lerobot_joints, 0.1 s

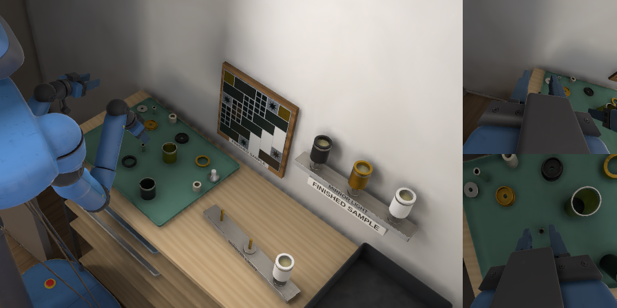R joints -34 19 102 -14 -99 30, 549 31 86, 44 0 -90, -1 -100 -1, 38. L joints 8 -11 142 0 -60 0, 518 272 233, 94 12 -32, 12 -99 0, 42. Torso joints 680. Base. Camera -368 -1126 1573, 54 42 -73, 68 -73 8
{"right_j1.pos": -33.6, "right_j2.pos": 19.3, "right_j3.pos": 101.9, "right_j4.pos": -14.1, "right_j5.pos": -98.9, "right_j6.pos": 29.6, "right_grip.pos": 40, "left_j1.pos": 7.5, "left_j2.pos": -11.0, "left_j3.pos": 142.4, "left_j4.pos": 0.5, "left_j5.pos": -60.0, "left_j6.pos": -0.2, "left_grip.pos": 44, "t1.pos": 680.4, "forward.pos": 0.0, "left.pos": 0.0, "turn_left.pos": 0.0}

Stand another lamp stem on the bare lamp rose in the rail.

{"right_j1.pos": -33.6, "right_j2.pos": 18.9, "right_j3.pos": 101.2, "right_j4.pos": -14.0, "right_j5.pos": -97.7, "right_j6.pos": 29.8, "right_grip.pos": 40, "left_j1.pos": 7.5, "left_j2.pos": -10.9, "left_j3.pos": 142.4, "left_j4.pos": 0.4, "left_j5.pos": -60.1, "left_j6.pos": -0.1, "left_grip.pos": 44, "t1.pos": 680.4, "forward.pos": 0.0, "left.pos": 0.0, "turn_left.pos": 0.0}
